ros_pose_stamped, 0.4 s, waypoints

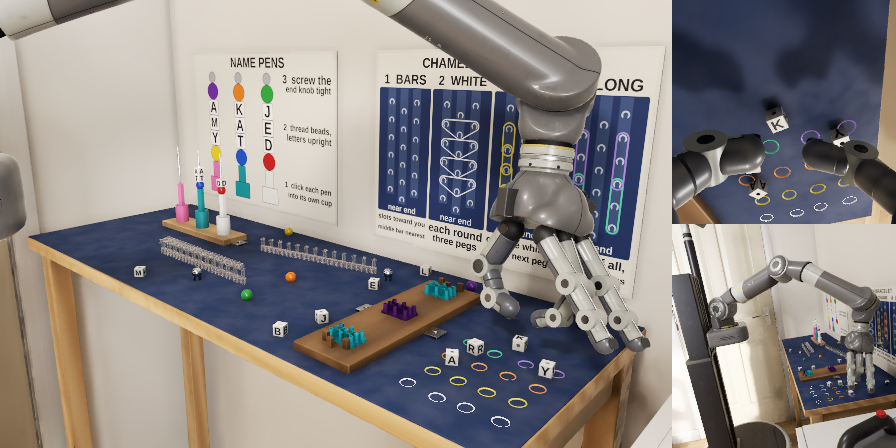R 511 -496 39, -22 -2 -97, -37 -92 10, 24, tips 0 -25 158, 30 121 160, 0 23 160, -30 124 157. Base. Camera -156 -706 336, 78 57 -26, 59 -81 0
pose: {position: {x: 0.5109, y: -0.4961, z: 0.0386}, orientation: {x: 0.974, y: -0.195, z: -0.108, w: 0.031}}
gripper: {position: 0.0242}
thumb: {thumb_x: 0.0000, thumb_y: -0.0250, thumb_z: 0.1576}
index: {index_x: 0.0303, index_y: 0.1212, index_z: 0.1602}
middle: {middle_x: 0.0000, middle_y: 0.0225, middle_z: 0.1601}
ring: {ring_x: -0.0303, ring_y: 0.1244, ring_z: 0.1573}
base: {forward: 0.0000, left: 0.0000, turn_left: 0.000}

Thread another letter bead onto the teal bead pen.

pose: {position: {x: 0.5110, y: -0.4961, z: 0.0263}, orientation: {x: 0.986, y: 0.056, z: -0.149, w: 0.056}}
gripper: {position: 0.0239}
thumb: {thumb_x: 0.0000, thumb_y: -0.0248, thumb_z: 0.1576}
index: {index_x: 0.0303, index_y: 0.1246, index_z: 0.1570}
middle: {middle_x: 0.0000, middle_y: 0.0222, middle_z: 0.1600}
ring: {ring_x: -0.0303, ring_y: 0.1244, ring_z: 0.1576}
